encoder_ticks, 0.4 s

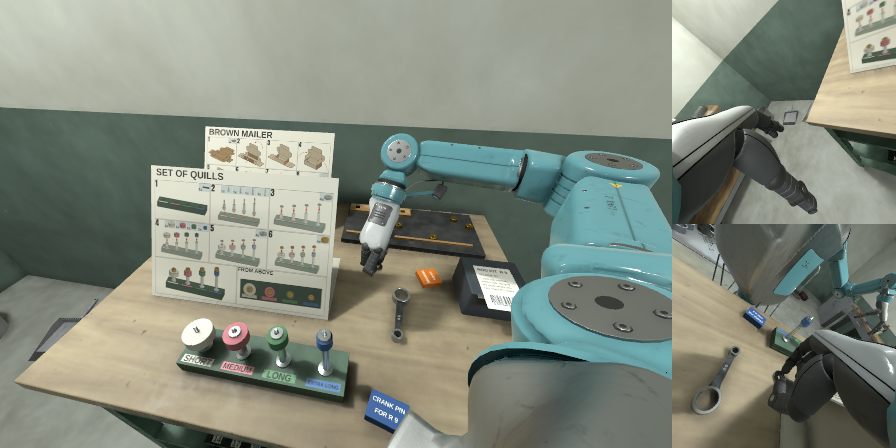R joints 78 90 -69 110 126 -84 -85, 350 -375 937, 1 -1 -100, -22 97 -1, 5, tips 18 32 107, 18 60 109, 7 44 63. L joints 63 41 -30 122 46 -109 45, 516 235 1001, 0 0 -100, -100 0 0, 96, tips 15 12 123, 21 -106 124, 4 -106 125. Torso joints 241. Base. Head -46 36. Camera 156 -63 1310, 56 -58 -59, -72 -70 0
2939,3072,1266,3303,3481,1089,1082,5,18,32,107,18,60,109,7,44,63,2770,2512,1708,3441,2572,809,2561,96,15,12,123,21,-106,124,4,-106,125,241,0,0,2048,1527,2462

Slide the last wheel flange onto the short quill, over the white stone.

3042,2931,1221,3436,3476,1076,1187,0,18,37,103,19,53,105,7,44,63,2772,2512,1709,3440,2573,808,2561,96,15,12,123,21,-106,124,4,-106,125,240,0,0,2048,1529,2462
